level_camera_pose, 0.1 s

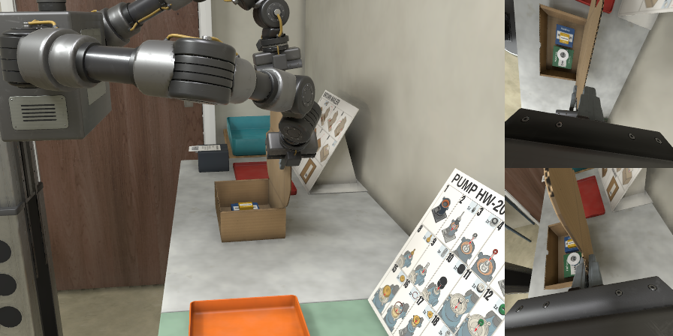R 74 345 1196, -11 67 74, 99 1 13, 3. L 71 200 1268, 13 99 2, 98 -13 13, 0. Base. Camera 536, 0 28 96, 100 2 0
R518586549489567574599501513003 L518550567513599502598487513000 B500500500

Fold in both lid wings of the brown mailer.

R518587549490567574599501513000 L521557568514599502598486513000
